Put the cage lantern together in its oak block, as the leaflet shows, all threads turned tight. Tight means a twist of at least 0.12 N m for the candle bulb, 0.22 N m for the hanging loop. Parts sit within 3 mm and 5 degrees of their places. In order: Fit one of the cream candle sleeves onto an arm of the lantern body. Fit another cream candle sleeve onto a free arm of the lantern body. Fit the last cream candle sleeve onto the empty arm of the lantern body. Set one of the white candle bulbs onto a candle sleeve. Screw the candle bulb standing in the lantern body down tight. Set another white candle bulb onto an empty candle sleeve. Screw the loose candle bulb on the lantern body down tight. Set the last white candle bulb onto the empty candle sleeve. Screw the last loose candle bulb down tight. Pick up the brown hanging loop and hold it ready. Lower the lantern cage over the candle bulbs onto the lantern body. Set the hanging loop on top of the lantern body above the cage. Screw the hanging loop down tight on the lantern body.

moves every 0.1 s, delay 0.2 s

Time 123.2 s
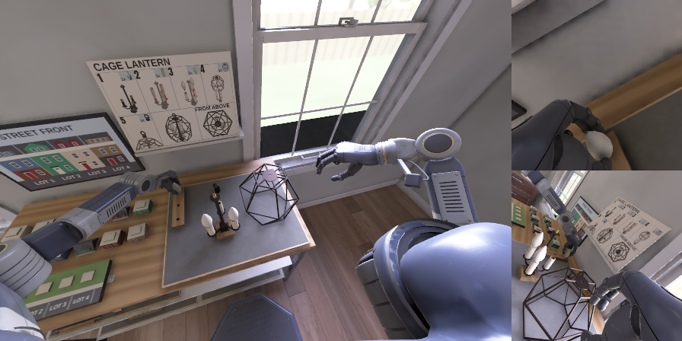C548 R554602338469594514414465538036t515521624i523572625m506572625r490540566l479539559e606606262 L406663371520598505526500404029t515474624i524430625m506429625r490460565l479461559e385590270

L499498498t501488497r500500497l501500498
L499489498l500500498
L501478498r500500497l500500498
L511470493500502499500
L524468486500504499500r500499497l500499498
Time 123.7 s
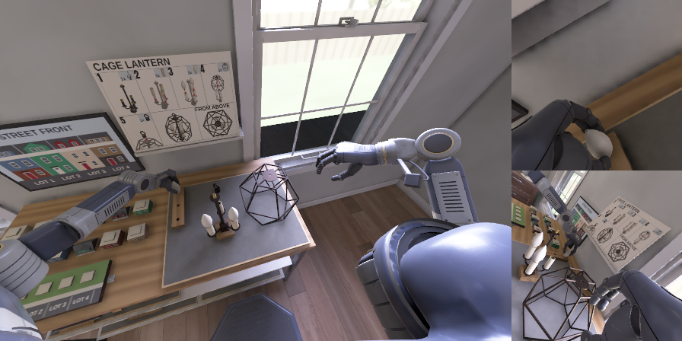C548 R554602338469594514414465538036t515521624i523572625m506572625r490540566l479539559e606606262 L406657370519598505526500403028t515473624i524430626m506430625r490460560l479461554e384588268

L537466480500509500500e490483493
L547465474499514500500e491481495
L552465471499516500500r499499498l500499498e494482498
L554467471499517499500e496483500
L555469470499518499500
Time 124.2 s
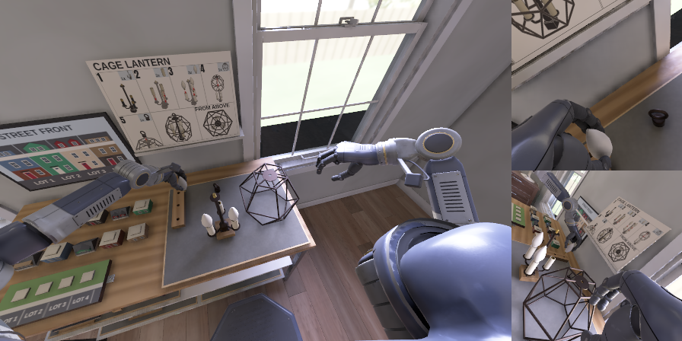C548 R554601338469594514414465538036t515521624i523572625m506572625r490540566l479539559e606606262 L426640359520598501508499400028t515473624i524430626m506430625r490459558l479459552e378578265

L556471470499518499500r500498499l500499499
L555475470499516500500e505488512
L550482472499513500500e508490515
L538494479499508499500e508497513
L524505486499504499500e506503509
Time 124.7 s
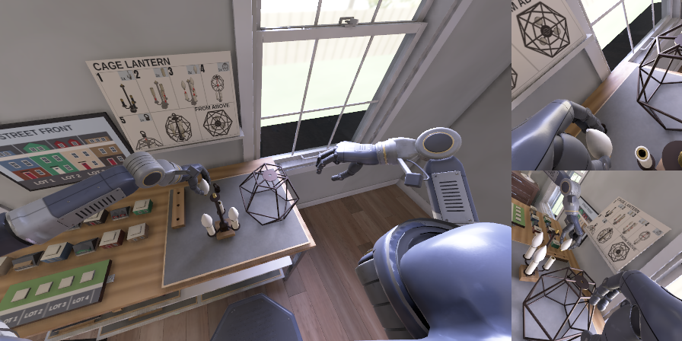C548 R553602338469594514414465538036t515521624i523572625m506572625r490540566l479539559e606606262 L455627343519598493478498402028t515473624i524430626m506430625r490457556l478458551e380572269

L511511493e504506505
L503511497
L500507499
hold
hold
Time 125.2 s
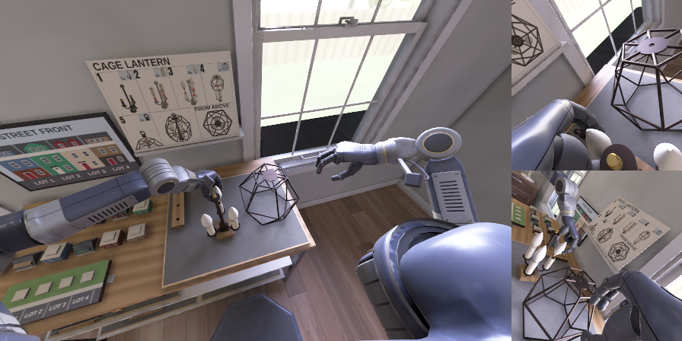C548 R554601338469594514414465538036t515521624i523572625m506572625r490540566l479539559e606606262 L462631340520598492475497403028t515473624i524430626m506430625r490457556l478458551e382574272

hold
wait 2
L498499499
hold
hold
L499500498
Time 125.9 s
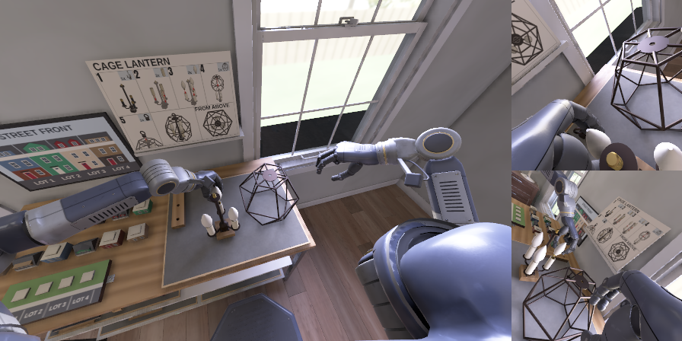C548 R553601338469594514414465538036t515521624i523572625m506572625r490540566l479539559e606606262 L462631340520598492475497403028t515473624i524430626m506430625r490457556l478458551e381574271

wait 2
L500501498502500498500
L500502498504500496500
L499502498504500496500
L498502498504500497500
L499502498
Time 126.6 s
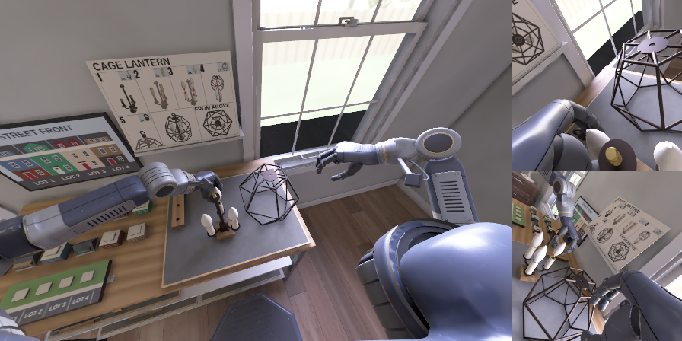C548 R553601338468594514414465538036t515521624i523572625m506572625r490540566l479539559e606606262 L462631339523597495475501403028t515473624i524430626m506430625r490457556l478458551e380577268

L500503498501500499500
L500503499
L500504499
L500505499
L500505499
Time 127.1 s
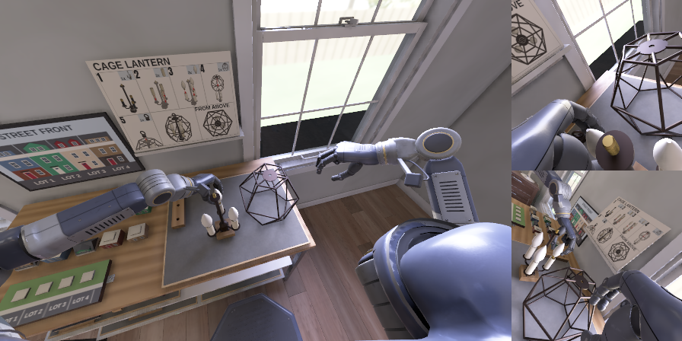C548 R553601338469594514414465538036t515521624i523572625m506572625r490540566l479539559e606606262 L462633339526597498475505403028t515473624i524430626m506430625r490457556l478458551e379579266

hold
L499501498
hold
Lt503488497i498508498m500505499
L500501499499502500500t503485496i498509497m500506499
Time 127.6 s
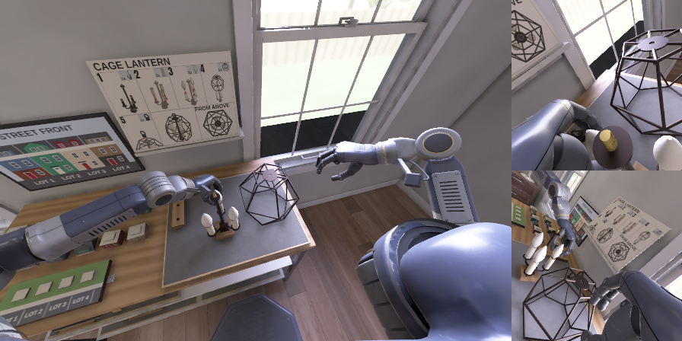C548 R553601338469594514414465538036t515521624i523572625m506572625r490540566l479539559e606606262 L462635339526597498475505403028t515473624i524430625m506430624r490457556l478458551e379580266

L500501499499514502500t503479494i498512497m500509498
L501501500499526503500t503478493i498513497
L501501501499531503500
L501501501499533502500
L502501500499535501500t502478493
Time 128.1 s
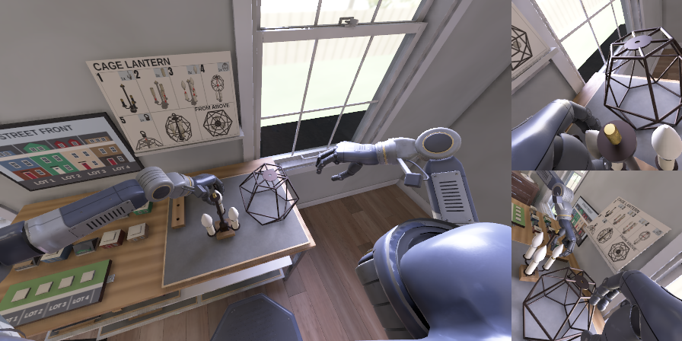C548 R553601338469594514414465538036t515521624i523572625m506572625r490540566l479539559e606606262 L462635340521597491451503413027t516473624i523430625m506431625r490457556l478458551e381577269

L502501500500540502500
L502501500500547503500
L503501499500552502500
L503501498500554501500e546494544
L502501498500554500500
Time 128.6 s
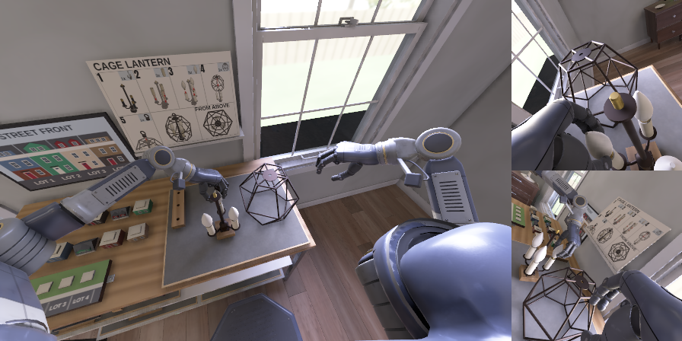C548 R554601338469594514414465538036t515521624i523572625m506572625r490540566l479539559e606606262 L462635340504598480402500479027t516473624i523431625m506431625r490457556l478458551e394583283

L502501497499554500500
L502500497499548501500e557486531
L502500497500539501500t501479493i499511497m500507498
L501500497500525500500t500490498i500505499m500503499
L500500497500512500500t500501500i500499500m500499500
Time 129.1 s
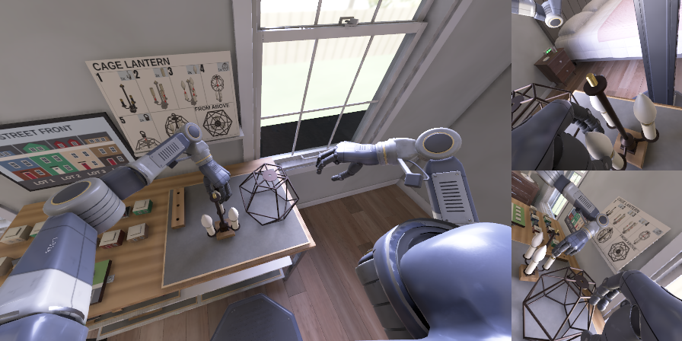C548 R553602338469594514414465538036t515521624i523572625m506572625r490540566l479539559e605606262 L462635340488598483419500558027t516474624i523431625m506432624r490457556l478458551e420577299

Lt500501500i500498500m500498500
Lt500502499i499496500m500496500
L499500498t500503500i500495500m500496500
Li500497500
Li500499500m500499500
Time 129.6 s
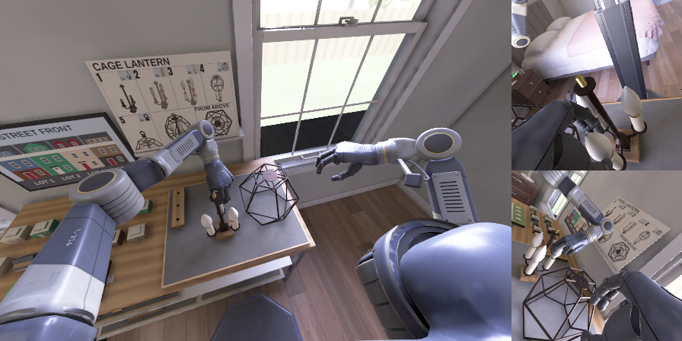C548 R553601338469594514414465538036t515521624i523572625m506572625r490540566l479539559e606606262 L462635340485598485430500571035t516478624i523428625m506428624r490457556l478458551e424576301

L500499499501490501500t500502500r500501502l500501501
L500499499502476502500m500499501r500502506l501502505
L498500498503462503500t499501500r500501505l500502504e456505482
L498500499503452503500i501499500r500501503l501502506
L498499499502447504500r500502504e450505469
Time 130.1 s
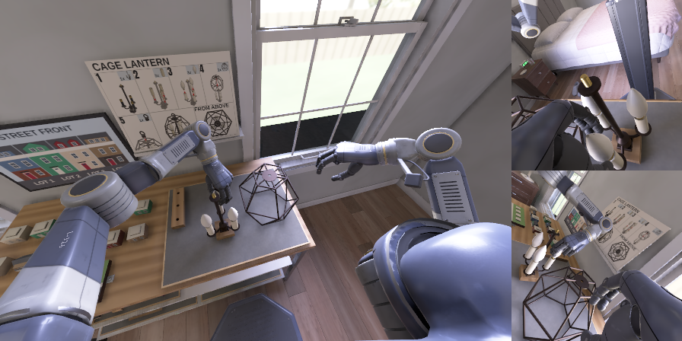C548 R553601338468594514414465538036t515521624i523572625m506572625r490540566l479539559e605606262 L462635340486598484415497552039t516480624i523426625m506426625r490459559l478460554e412578296

L499498499502445504500l501501504
L499499499501447505500e463495471
L499499499500450504500r500500502
L499500499499453503500e480482484
L499500499498456503500r500499501
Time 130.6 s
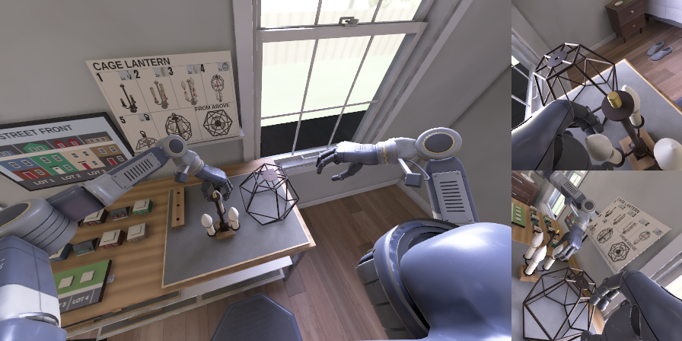C548 R554601338468594514414465538036t515521624i523572625m506572625r490540566l479539559e606606262 L462635340498598478414487451040t515481625i524425625m506426625r490461565l479461559e390577281

L498499499497459503500r500499501
L498499499497459502500e498492499
L498500499497457502500e503506502
L498500499496454501500
L498499499496451501500e513497514
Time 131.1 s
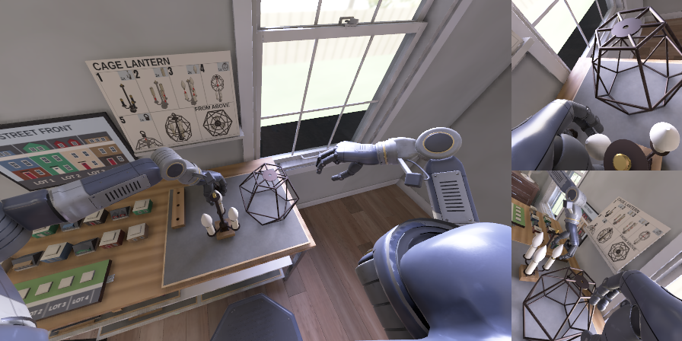C548 R553601338468594514414465538036t515521624i523572625m506572625r490540566l479539559e606606262 L462635340510597477468481407040t515481625i524425625m506426625r490460566l479461559e387570279

L498500498496449501500
L498499498496447499500e520499519
L498500497495445498500
L498500497495445497500e523507518
L498500496496447497500t500495500i500504500m500505500
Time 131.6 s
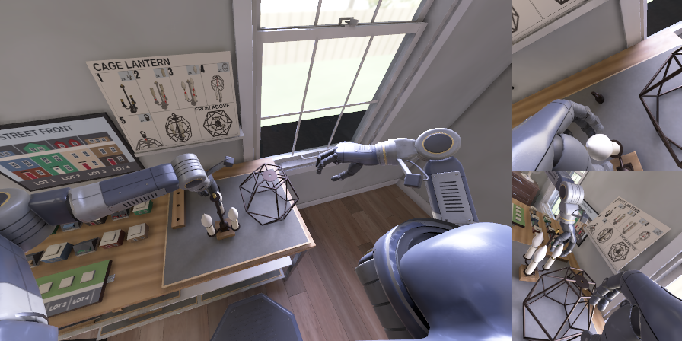C548 R553602338469594514414465538036t515521624i523572625m506572625r490540566l479539559e606606262 L462635340528595488556473421040t515481625i524425625m506426625r490460566l479461559e395571287

L499500496497455497500i500509500
L500500496499467497500t500495500i500504500m500505500e512507507
L499500497500482498500t500500499i500504500m500505500
L499499499500498500500t501495499i499502500m500503499
L499499500499515500500t502486497i499506499m500506498r500500497l500499498
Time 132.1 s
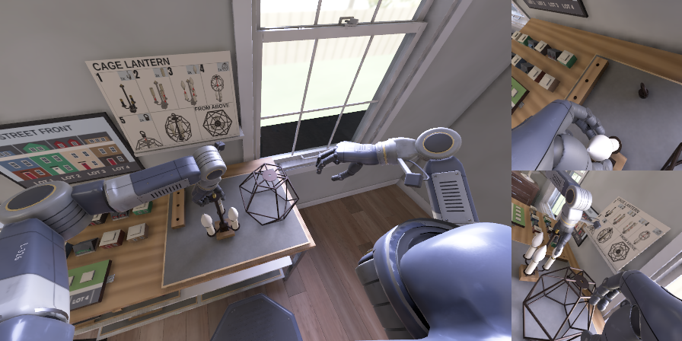C548 R553601338469594514414465538036t515521624i523572625m506572625r490540566l479539559e605606262 L462635339535593509593466486031t515477625i524431625m506430626r490460566l479461559e403575292

L499500501500529500500t502481496i499507498m500507497l501500497
L499500502500541499500r500500497l501500497e485494490
L500499502500549499500i499509498m500508497r500500497l501499497
L501499502500552500500r500500497l501500497e484494488
L502500502500552500500r500500497l500500498
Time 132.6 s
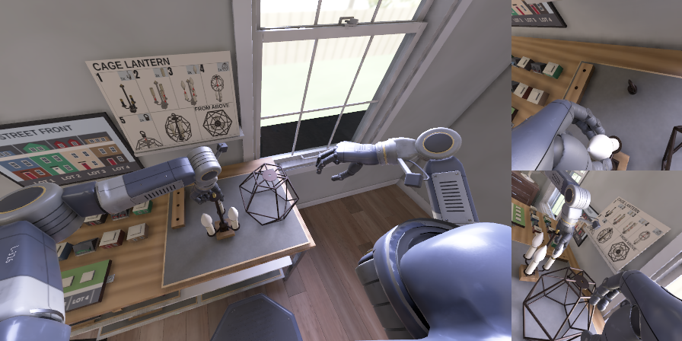C548 R553601338468594514414465538036t515521624i523572625m506572625r490540566l479539559e605606262 L462635340536593491577466446028t515475624i524432625m506432625r490460563l479461557e396573288

L503500502500553500500r500500497l500500498e492499493
L503500501500553499500
L503500500500553499500t501481495r500499497l500499498e498503498
L503500499500553500500t501479494i498510497m499509497
L503499498501553500500t502477493i498511497m499510497
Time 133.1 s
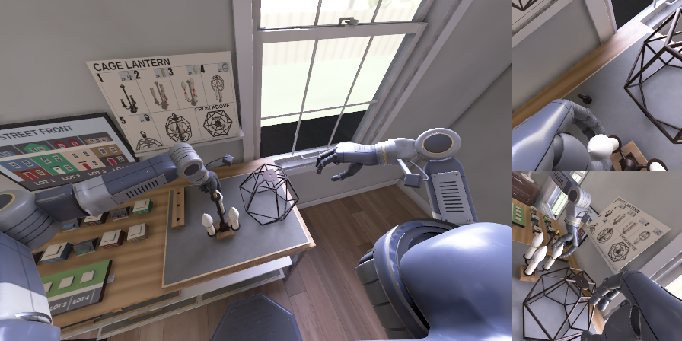C548 R554601338469594514414465538036t515521624i523572625m506572625r490540566l479539559e606606262 L462635340509593464487465407028t515475624i524432625m506432625r491460558l479460553e393573284

L503499497500553500500t502476492i498512496m499511496r499499499l500499499e512506509
L503500497500553500500t502480494i499510497m500509497
L503500496500553500500t501484496i499509498m500507498r499499499l500499499
L502500495500554500500r500498499e521503514
L502500495500554500500t501482495m500508497e523498515
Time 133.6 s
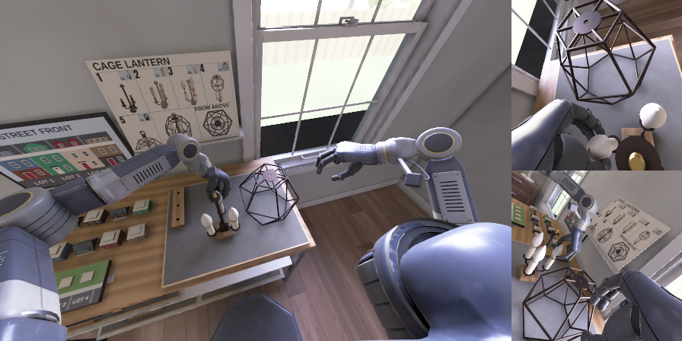C548 R554601338469594514414465538036t515521624i523572625m506572625r490540566l479539559e606606262 L463635340478593470420465451028t515475624i524432625m505432625r490459557l478459551e400576289

L501500495500553500500t502479494i499510497m500509497e523497514
L500500494500551500500t502477493i499511497m500510496e522497513
L499499495500543500500t503476493e518497510
L499499496500533500500t502483496i499508498m500507498e513497507
L499500497500518500500t500495499i499502499m500502499e508499504
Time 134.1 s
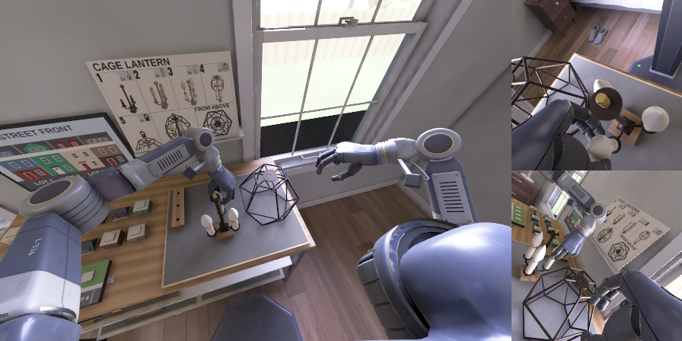C548 R553602338468594514414465538036t515521624i523572625m506572625r490540566l479539559e605606262 L463635339463593501415466539027t514475624i524433625m505433625r490457556l478459551e411575296

L499500498500506500500t500501500i500499500m500499500
Lt500502500i500498500m500497500
Lt500503500i500497500m500496500
Lt500504500i500495500m500495500
Lr500501502l501502503
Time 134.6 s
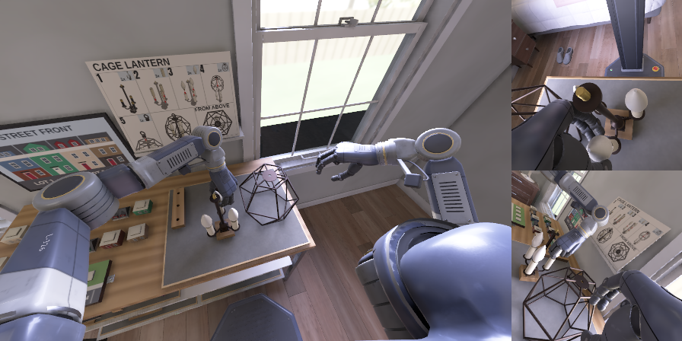C548 R553602338469594514414465538036t515521624i523572625m506572625r490540566l479539559e605606262 L463636339464593510426466558032t514478624i524431625m505430625r490457556l478459551e412575297

Lm501498500r500502506l500502505
L499499500500494500500m501499500r500502504l500501504
L499499501500482500500t501500500r500503504l500501502
L499499502500468500500r500501505l500500502e489502494
L499500502501456500500
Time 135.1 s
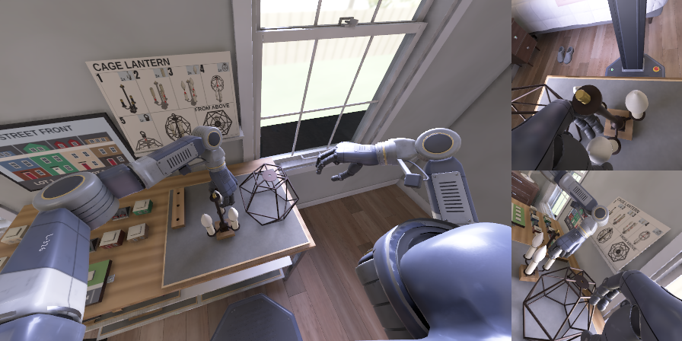C548 R553602338468594514414465538036t515521624i523572625m506572625r490540566l479539559e605606262 L463636340463593505419466548040t514481624i524426625m506426625r490459561l478460555e411575296

L498499502501450500500l501500502e479502488
L497499502500448500500r500500502l501500502
L497499502500447500500r500500501e478500485
L497500501501446500500l500500502
L497499501501447500500e481494487
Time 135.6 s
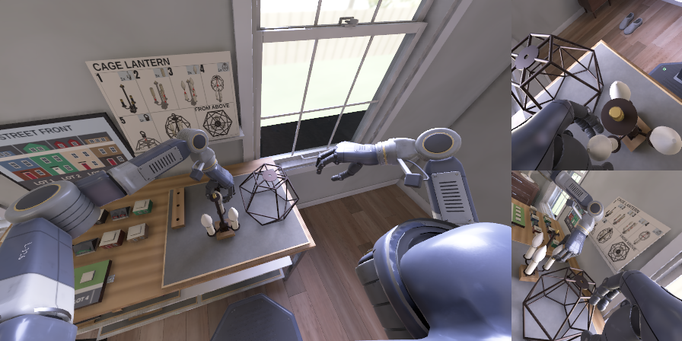C548 R553602338469594514414465538036t515521624i523572625m506572625r490540566l479539559e606606262 L463636340471593477410465474040t515481624i524426625m506426625r490460566l479461558e401576290

L497499500500447500500
L496499499500447500500e488492491
L496500498500447500500e492492494
L496500498500447500500e496491498
L496500497500446500500e502493503
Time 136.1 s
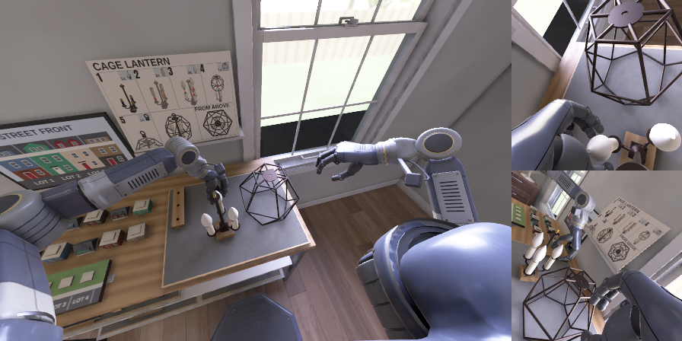C548 R553602338468594514414465538036t515521624i523572625m506572625r490540566l479539559e605606262 L462636340503593463473465410040t515481624i524426625m506426625r490460566l479461559e393572285

L497499497501446500500e505498505
L497499496501447500500e509500508
L498499496500447500500e514500512
L499499496500447500500e518503514
L500499496500451500500t500495500i500504500m500504500e520507514
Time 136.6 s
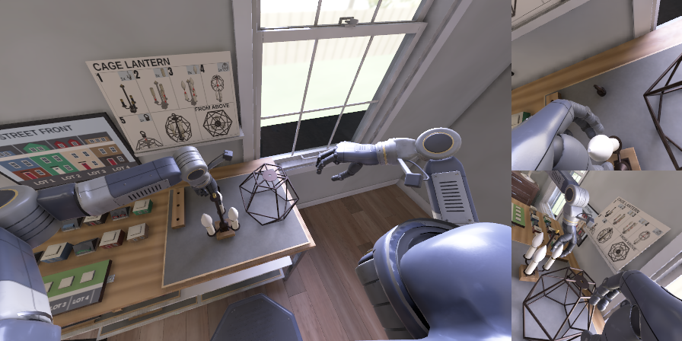C548 R553601338469594514414465538036t515521624i523572625m506572625r490540566l479539559e606606262 L462635340534593486568466435040t515481624i524426625m506426625r490460566l479461559e396571288

L499500496500459500500e517507511
L499500497500471500500t500495500i500504500m500504500e511504507
L499500498t500501500i500504500m500504500
L499500499500503500500t500501500i500504500m500504500
L499500500500519499500t500497499i499500500m500501500
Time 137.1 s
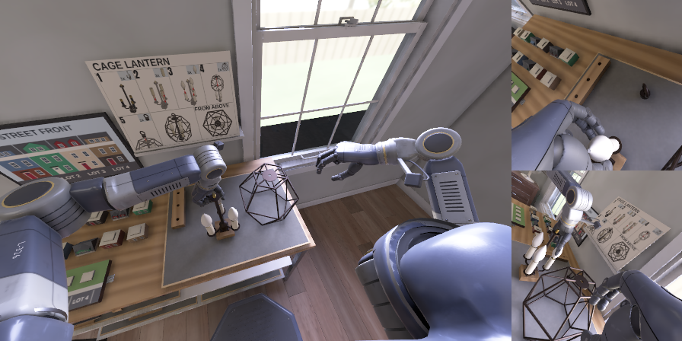C548 R553601338468594514414465538036t515521624i523572625m506572625r490540566l479539559e605606262 L461635340535593509593466488032t515478625i524431625m506431625r490460566l479461559e403573292

L499500501500533499500t501486497i499504499m500503498r500499498l500500499
L500499502500544500500t502478495i498508498m500507497r500500497l501500497e485493490
L501499502500550500500t502476493i499511497m500510496
L501499503500552500500i499512497m499511497r500500497e484494488
L501499502500553499500t501477493r500500497l500500498
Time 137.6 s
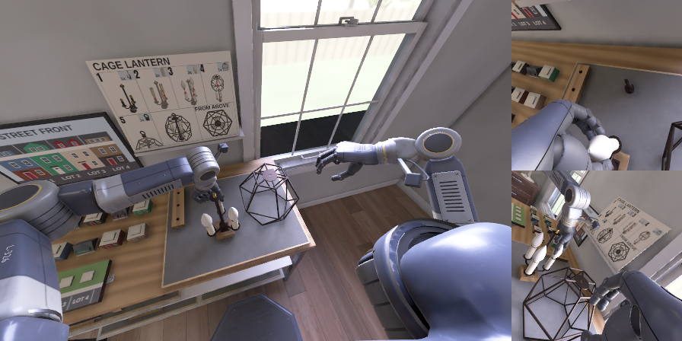C548 R553601338468594514414465538036t515521624i523572625m506572625r490540566l479539559e606606262 L462636340533593486567466434028t515475624i523432625m506432624r490460564l479461557e396571288

L502499502500553499500i498513497l500500498e491501492
L503499501500553500500i498512497m500511496r500500497l500500498
L503499500501553500500l501499498
L503500499500553499500e505508503
L503500498500553500500m500510496r500499497l500499498
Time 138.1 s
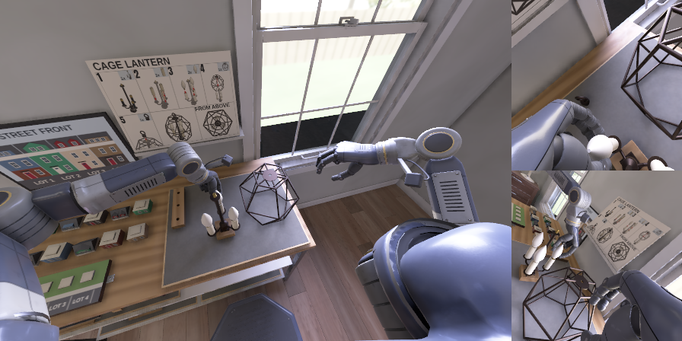C548 R554601338469594514414465538036t515521624i523572625m506572625r490540566l479539559e606606262 L462635341510593464491465407027t515475624i524432625m505433625r490460560l479461555e393572285

L503499497500553500500
L503499497500553500500e517504513
L503500496500553500500t501478494r499499499l500499499
L502500495500553500500
L501499495500554500500e524501515
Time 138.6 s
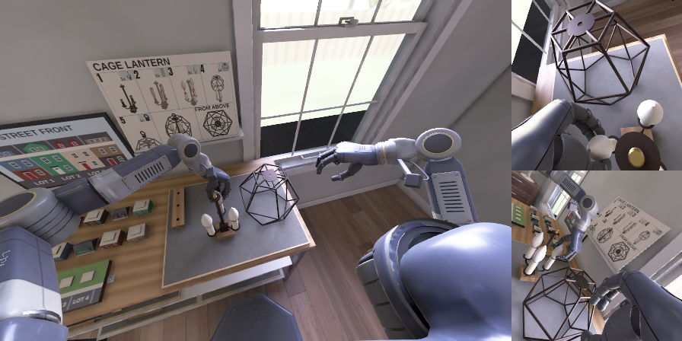C548 R554601338469594514414465538036t515521624i523572625m506572625r490540566l479539559e606606262 L463636340476593472417465456027t515475624i524432625m506433625r490459557l479459552e400575290

L500499495500554500500i499511497m500509497r500498499e524496515
L500500495500549500500e522496513
L499500496500540500500e517497509
L499499497500528500500t501488497i499506498m500505498e512497506
L499499498500514500500t500499500i500501500m500501500r500501500
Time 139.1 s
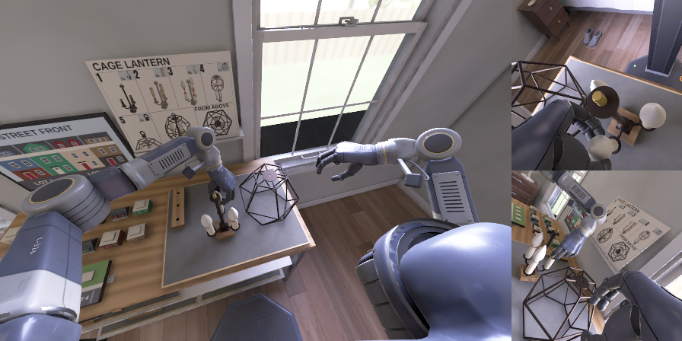C548 R553602338468594514414465538036t515521624i523572625m506572625r490540566l479539559e605606262 L463636340464593505419466548027t515475624i524433625m506433625r490457556l478458551e411575296

Lt500501500i500499500m500499500
L499499498500501500500t500502500i500497500m500497500
Lt500503500i500496500m500496500
Lt500504500i500495500m500495500r500501502l500501501
L499500499r500501504
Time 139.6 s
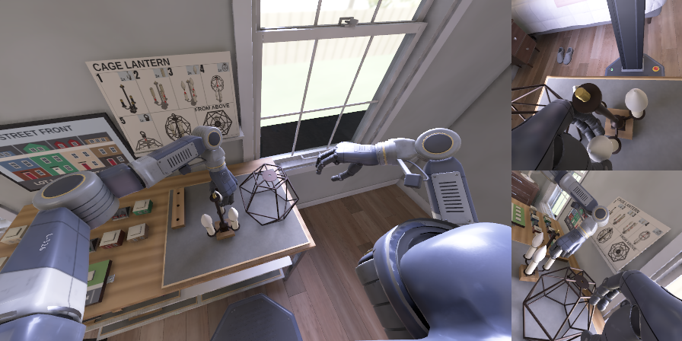C548 R553602338468594514414465538036t515521624i523572625m506572625r490540566l479539559e605606262 L463636339465593510426466558034t515478625i524430625m506430625r490458556l478458551e413574297

Ll500502505
L499500499500491500500t501500500m501499500r500501506l500501504
L499500500500478500500r500501505
L499500501501465500500r500501504l501500502e487501494
L499500502501455500500
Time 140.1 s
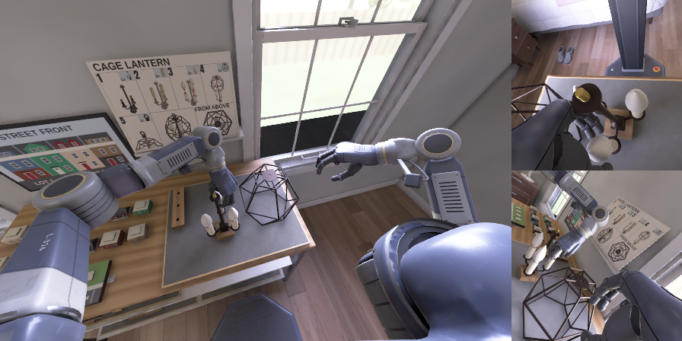C548 R553602338468594514414465538036t515521624i523572625m506572625r490540566l479539559e605606262 L463636340464593506421466550040t515481625i524426625m506426625r490460562l478460556e411575296

L498499502500449500500r500500502l500500502
L498499502500447500500l500500502e478500486
L497499502501447500500
L497499501501447500500
L497500500500447500500e482494487
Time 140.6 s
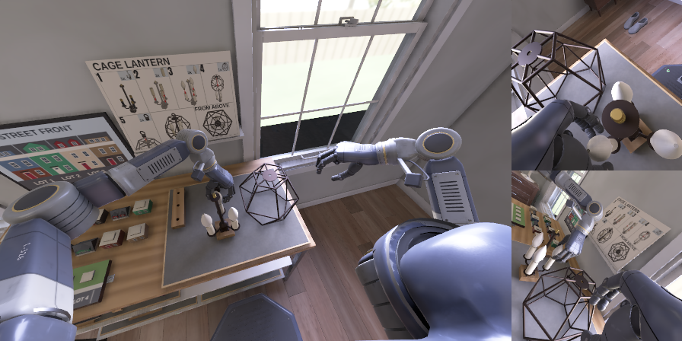C548 R553601338469594514414465538036t515521624i523572625m506572625r490540566l479539559e606606262 L463636340474593474415465461040t515481625i524426625m507426625r490460566l478461559e400575290

L496500499500447500500l500500501
L496499499500447500500e489490492
L496499499500447499500e493491495
L496499498500447500500e499492500
L496499497500446500500e502493503
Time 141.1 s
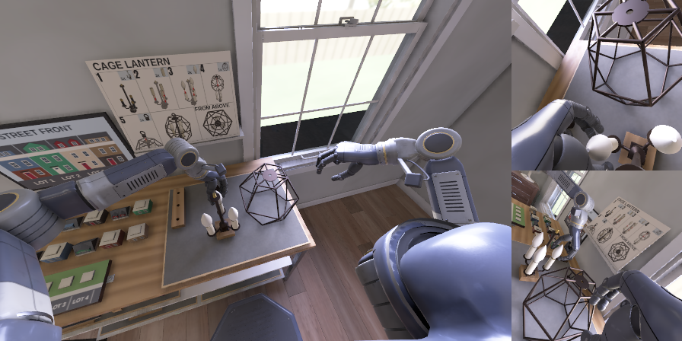C548 R554601338468594514414465538036t515521624i523572625m506572625r490540566l479539559e606606262 L462636340504593463477465409040t515481625i524426625m507426625r490460566l478461560e393571285

L497499497500446500500e507495507
L498500496500447500500
L498500496500447500500e515503512
L498500495500447500500t500499500i500501500e519506514
L499499496500452500500t500494500i500505500m500504500e518505513
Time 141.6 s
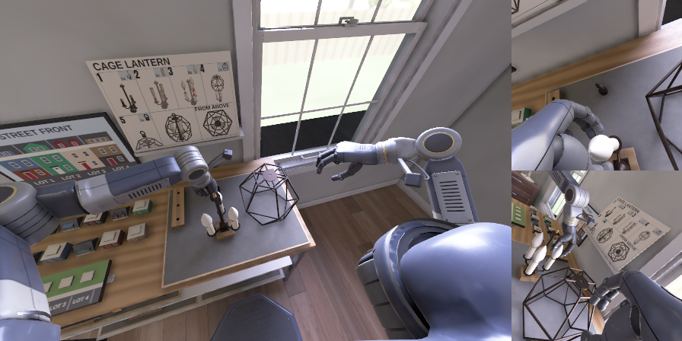C548 R553602338469594514414465538036t515521624i523572625m506572625r490540566l479539559e606606262 L462636340535593487570466438040t515481625i524426625m507426625r490460566l478461560e396570288

L500499497500461500500e515505510
L500500497500475500500t500495500i500505500m500504500
L499500498t500501500i500505500m500504500
L499500499500507500500m500504501
L499500501500521500500t500497499i499501499m499500500
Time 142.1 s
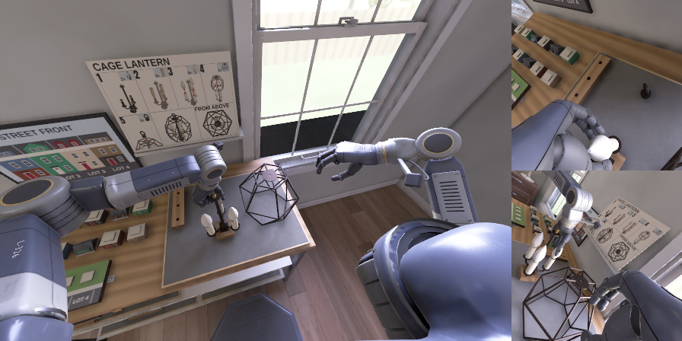C548 R553602338468594514414465538036t515521624i523572625m506572625r490540566l479539559e605606262 L462636340535593509593466487031t515477625i524431625m507430625r490460566l478461560e403572292

L500500501500535500500t501486497i499504499m500502499r500500499l501500499e487493492
L500499502500546500500t502477494i499508498m500506497r500500497l501500497
L500499502500551500500t501481495e482494487
L500499503500552499500t501481495i499510497m500508497r500500497
L501499502500553499500t501484496i498509498m500507498r500500497l500500498e487500489
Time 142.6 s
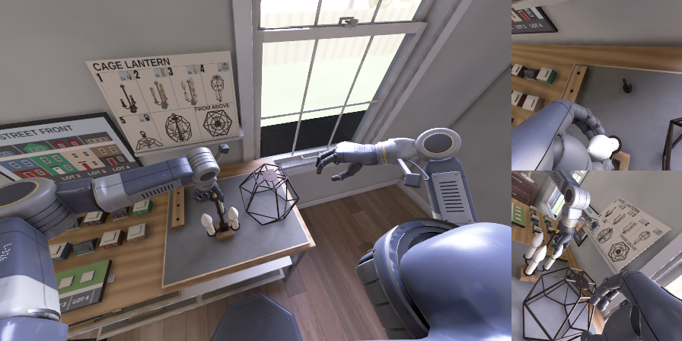C548 R553601338468594514414465538036t515521624i523572625m506572625r490540566l479539559e605606262 L462636340534593488571466439028t515475624i524432625m506432625r490460564l479461558e396570288

L502499502500553500500r500500497l500500498
L503499501501553500500r500500497l501500498e497503497
L503499500500553499500t501481495i499510497m500507497r500500497l501499498
L503499499500553499500t501482495i499509497l500499498
L504499498500553500500t500483496i499509498m500506498r500499498l500500498e511509508
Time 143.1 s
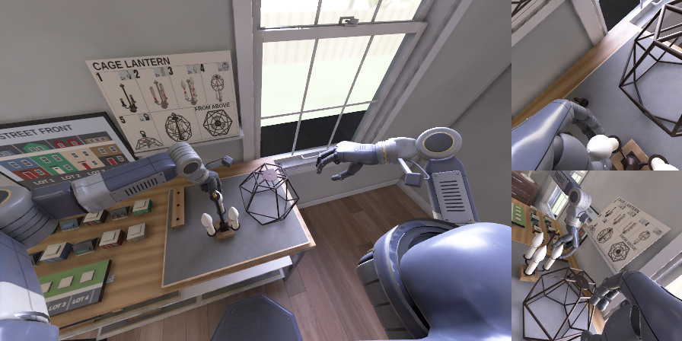C548 R554601338469594514414465538036t515521624i523572625m506572625r490540566l479539559e606606262 L462636341505593463479465409028t515475624i524432625m506432625r491460560l479460554e393571285

L504499497500553500500i499508498r500499498l500500498e515506511
L503499497500554500500t501482495i499509498m500507498l500499498e518505513
L502500496500554500500t501484496r499499499
L502499495500553500500r499499499e522501515
L501499495500553499500e523498515
